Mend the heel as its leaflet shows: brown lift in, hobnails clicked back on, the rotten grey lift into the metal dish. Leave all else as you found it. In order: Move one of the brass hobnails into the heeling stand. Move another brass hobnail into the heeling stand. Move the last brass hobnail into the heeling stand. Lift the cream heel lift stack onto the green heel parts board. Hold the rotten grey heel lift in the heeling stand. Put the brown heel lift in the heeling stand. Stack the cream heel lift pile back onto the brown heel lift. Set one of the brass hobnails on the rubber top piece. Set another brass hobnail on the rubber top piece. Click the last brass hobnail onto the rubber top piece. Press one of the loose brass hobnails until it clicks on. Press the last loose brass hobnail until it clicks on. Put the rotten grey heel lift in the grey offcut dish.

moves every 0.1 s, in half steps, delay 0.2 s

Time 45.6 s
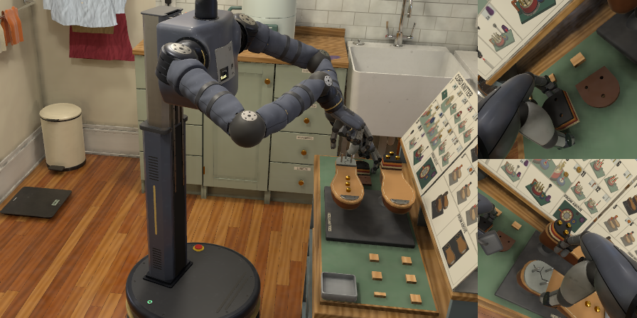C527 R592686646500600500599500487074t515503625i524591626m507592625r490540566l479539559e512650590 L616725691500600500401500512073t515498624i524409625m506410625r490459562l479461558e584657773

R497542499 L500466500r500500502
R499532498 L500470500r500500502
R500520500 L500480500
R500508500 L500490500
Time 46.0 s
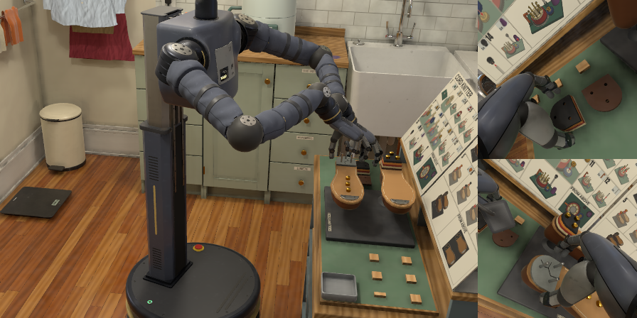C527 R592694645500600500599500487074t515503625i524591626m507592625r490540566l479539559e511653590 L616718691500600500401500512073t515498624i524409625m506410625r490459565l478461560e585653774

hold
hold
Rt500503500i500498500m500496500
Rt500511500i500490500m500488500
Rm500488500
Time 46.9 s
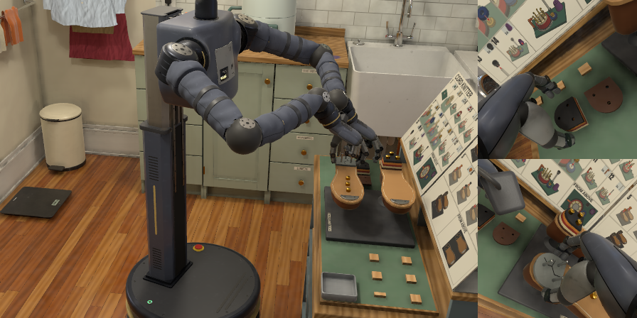C527 R592696645500600500599500487057t515510625i524582626m507583626r490540566l479539559e511654590 L616716691500600500401500512073t515498624i524409625m506410625r490459565l478461560e585652774

Rt501523497i499491499m499489498
Rt501523497i499490499m500489498r500500497l501500497
Rt501524497i499487499m500486498r500500497
R500498500r500500497l501501498
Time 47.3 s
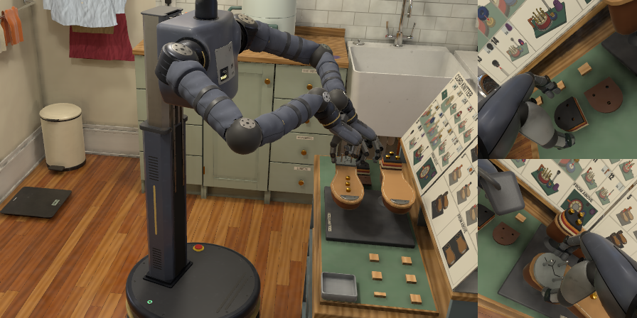C527 R592696645500600500599500487055t515512624i524582625m506581625r490540564l479540557e511654590 L616716691500600500401500512073t515498624i524409625m506410625r490459565l478461560e585652774

R500484500r500500497l500500498
R500468500t501524496r500500497l500500498
R498462501
R499462498t501525496i499489499m500487497r500501497l500501498
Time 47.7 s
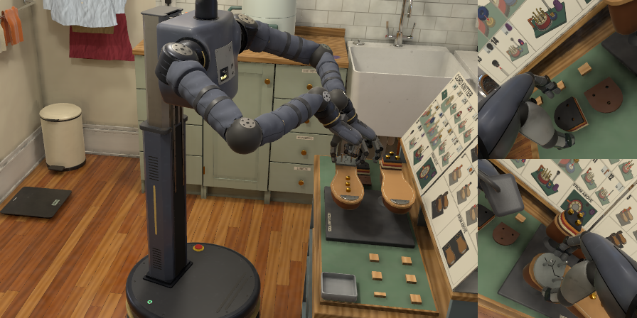C527 R592694645500600500599500487054t515511624i524581625m506580626r490540560l479540554e511652590 L616716691500600500401500512073t515498624i524409625m506410625r490459565l478461560e585652774

R496458484500502500500
R492458463500506500500
R488474434500512500500r499501499l500501499
R484490409500518500500e451484462
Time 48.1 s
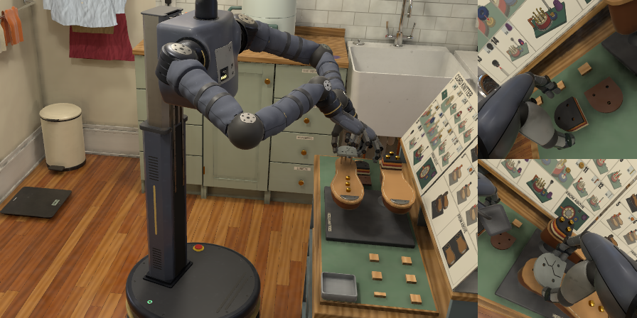C527 R591685643500600500599500486054t515511624i524581626m506581626r490541557l479541552e510648588 L616716691500600500401500512073t515498624i524409625m506410625r490459565l478461560e585652774

R481500399501518502500
R481500399500518500500r500502499
R481502399500520500500
R481500399500520500500
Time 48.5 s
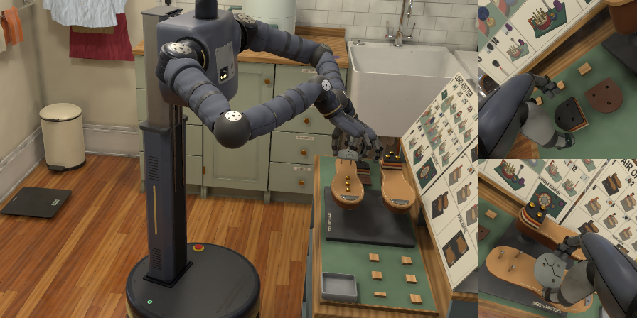C527 R588683623500600500597500474054t515511624i524581626m506581626r490542557l478542552e499646580 L616716691500600500401500512073t515498624i524409625m506410625r490459565l478461560e585652774

R481500399500518500500
R481502399500518500500e453486479
R483506398500520500500e457484482
R481510399498520501500 L501500497
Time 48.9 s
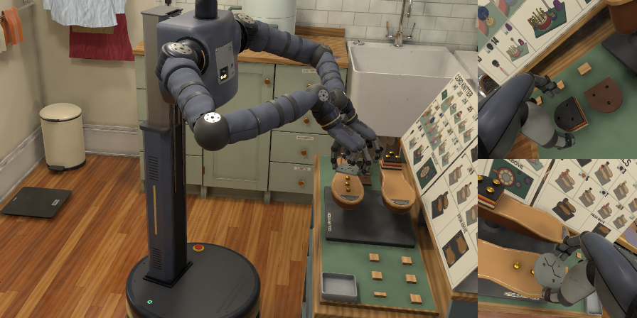C527 R584683601500600500592500460054t515511624i524581626m506581626r490543556l478542551e487644575 L616716691500600500401500512073t515498624i524409625m506410625r490459565l478461560e585652774

R480518402498520501500 L499500485496500502500
R481524404500520500500 L497502468494500501500
R482532405499518498500 L496504457493500499500
R483540407499518498500 L494504454491500500500
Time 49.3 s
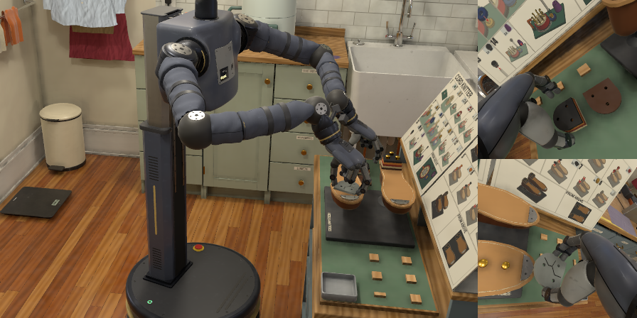C527 R580686579500600500584500446054t515511624i524581626m506581626r490543556l478542551e479643572 L615716689499600498401500512073t515498624i524409625m506410625r490459565l478461560e585653772

R482546410500520500500 L495504455492500502500
R483550412498520501500 L496502457492500502500
R485554415497520499500e496508502 L495502460491500500500e502504474
R484556418500518500500t500524496 L494502467493502499500
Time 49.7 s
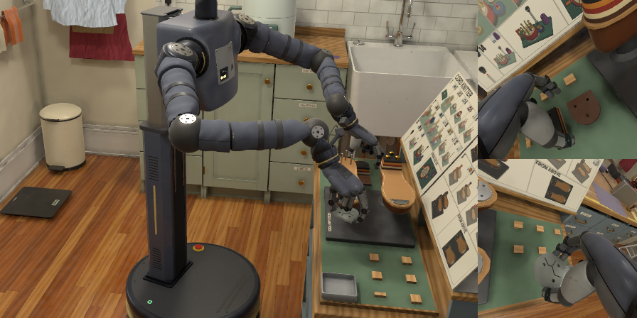C527 R576696558500600500576501434054t515511624i524581626m506581626r490543556l478542551e476646572 L614717678499600492401500512073t515498624i524409625m506410625r490459565l478461560e586656765

R484552422500518500500 L497500481496500500500
R484548431499516498500 L499500494498500501500
R488536447499512498500
R494524463497510499500
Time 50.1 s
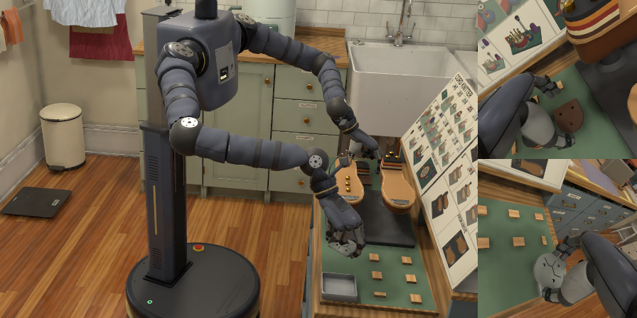C527 R572708540500600501566501425054t514511624i524581626m506581626r490543556l478542551e477648573 L613717672499599488401500513073t515498624i524409625m506410625r490459565l478461560e586657762

R497512481
hold
R499500498500500500500
hold
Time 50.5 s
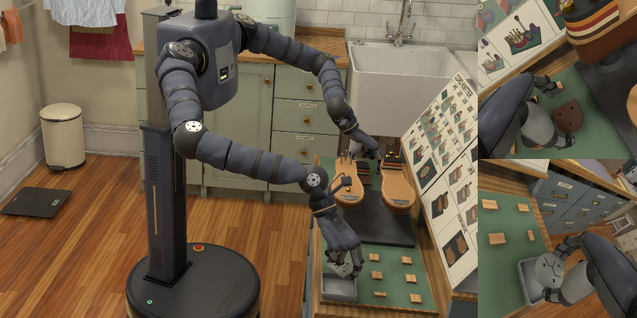C527 R571712533500600500561500421054t514511624i524581626m506581626r490543556l478542551e479650574 L614717672498599488401500513073t515498624i524409625m506410625r490459565l478461560e586657762

hold
R501498502 L500514500
L498528501
L498532501
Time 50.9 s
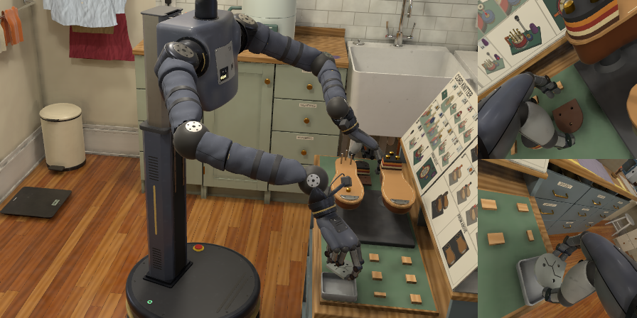C527 R571712533500600500561500421054t514511624i524581626m506581626r490543556l478542551e479650574 L614717672499599488401500513073t515498624i524409625m506410625r490459565l478461560e586657762

L501530502
L500526500
R498500501 L500520500
L498512501
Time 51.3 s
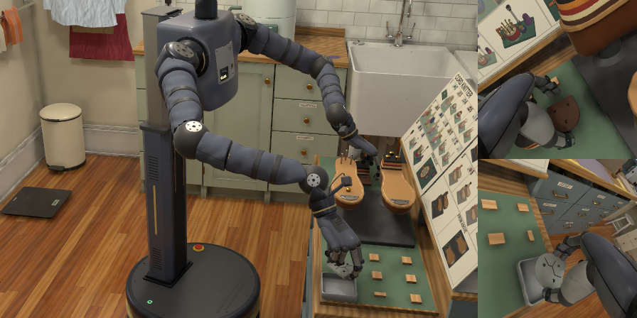C527 R571712533500600500561500421054t514511624i524581626m506581626r490543556l478542551e479650574 L614724673498599488401500513073t515498624i524409625m506410625r490459565l478461560e584660761

hold
hold
hold
Lt500492500i500508500m500508500
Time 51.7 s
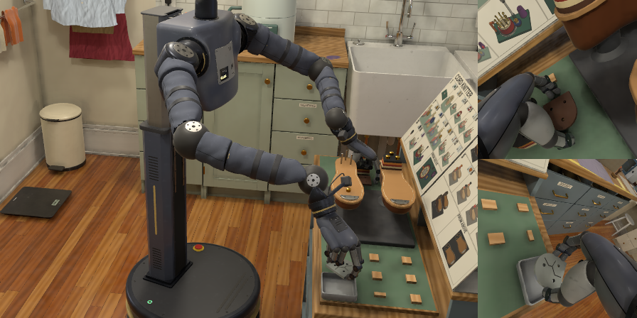C527 R571712533500600500561500421054t514511624i524581626m506581626r490543556l478542551e479650574 L613726673498599488401500513073t515498624i524409625m506410625r490459565l478461560e584661761

Lt500488500i500512500m500512500
Lt500489500i500511500
Lt500495500i500502500m500502500
Lt501488499i499504500m500504499r500500498l501500498
Lt501479497i499508499m500508498r500500497
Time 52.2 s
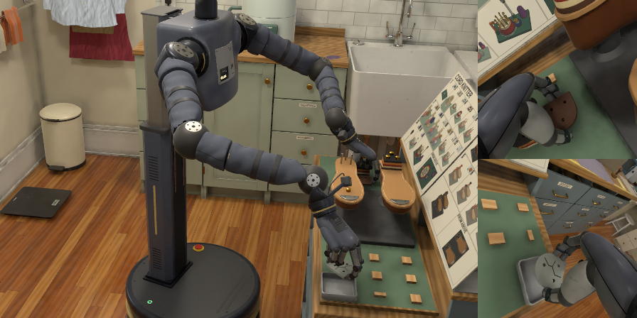C527 R571712533500600500561500421054t514511624i524581626m506581626r490543556l478542551e479650574 L613726673498599488401500513055t515489625i524419626m506419625r490459565l478461560e584661761

Lt501478497i499510499m499510498l501500497
Rt502524496m500486496 Lt501477496i499514498m499513497r500500497
L500494500r500500497l501500497
L500484500
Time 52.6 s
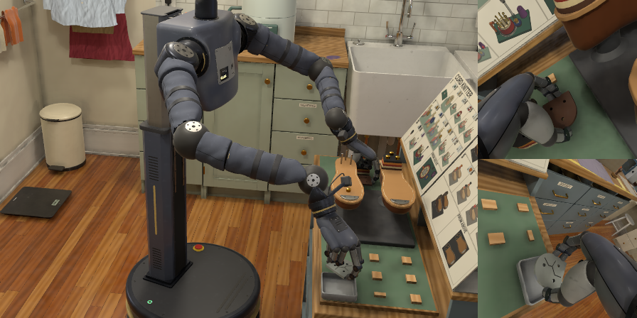C527 R571712533500600500561500421054t514511624i524581626m506581626r490543556l478542551e479650574 L613726673498599488401500513052t515487624i523419625m506419625r490459562l479461557e584661761

L500472500500506500500r500500497l500500498
L499460498500514500500m500512498l500500498e511472512
L498442496500520500500e514460518
L498422496500528500500i500512499r500499498l500499498e514454522
